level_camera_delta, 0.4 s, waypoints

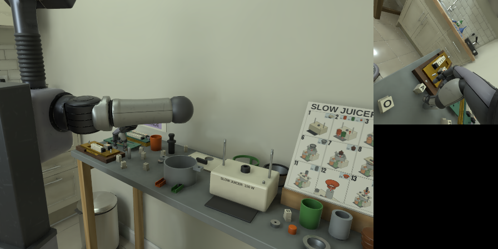R -285 427 1086, 0 100 0, -84 0 54, 22, tips 13 16 104, 13 63 105, 6 37 62, -8 34 55. Base. Camera 1331, 1 28 96, 100 -2 0

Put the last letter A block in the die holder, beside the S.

R494521497500501501493t500505500i500495500m500500500r500500499 B500500500
